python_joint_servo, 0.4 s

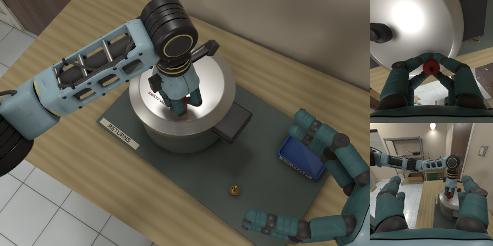R joints 33 19 -1 102 -74 89 -133, 476 -89 436, -1 100 -7, 100 1 -4, 112, tips 19 -66 131, 19 66 131, -19 66 131, -19 -66 131. L joints 68 15 -54 62 56 -104 101, 588 133 212, 0 0 -100, -42 -91 0, 4, tips 19 10 130, 19 -10 130, -19 -8 130, -19 8 130. Torso joints 794. Base. Camera 344 -61 807, 32 24 -92, 52 -86 -5
right.servo_j([0.584, 0.331, -0.016, 1.773, -1.293, 1.546, -2.329])
right.gripper.move(0.112)
right.move_thumb(0.019, -0.066, 0.131)
right.move_index(0.019, 0.066, 0.131)
right.move_middle(-0.019, 0.066, 0.131)
right.move_ring(-0.019, -0.066, 0.131)
left.servo_j([1.186, 0.265, -0.936, 1.076, 0.978, -1.815, 1.757])
left.gripper.move(0.004)
left.move_thumb(0.019, 0.010, 0.130)
left.move_index(0.019, -0.010, 0.130)
left.move_middle(-0.019, -0.008, 0.130)
left.move_ring(-0.019, 0.008, 0.130)
torso.move(0.794)
base.move(0.000, 0.000, 0.000)

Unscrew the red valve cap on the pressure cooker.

right.servo_j([0.583, 0.331, -0.015, 1.775, -1.293, 1.546, -2.329])
left.servo_j([1.137, 0.223, -0.816, 1.084, 0.856, -1.870, 2.756])
left.gripper.move(0.000)
left.move_thumb(0.018, 0.003, 0.126)
left.move_index(0.019, 0.005, 0.123)
left.move_middle(-0.019, 0.007, 0.123)
left.move_ring(-0.019, -0.008, 0.123)
